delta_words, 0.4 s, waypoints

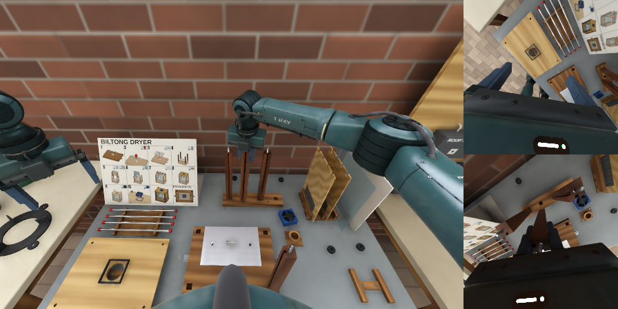R 50 414 478, 4 99 15, 96 0 -29, 26. L -388 340 276, 0 100 0, 77 0 63, 110. Base. Head 0 40. Camera 712, 0 64 77, 100 0 0

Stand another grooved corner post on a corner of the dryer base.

R left 29 down 2 near 72 tipnear 1 cw 32 close 14 L right 0 B500500500 E500500
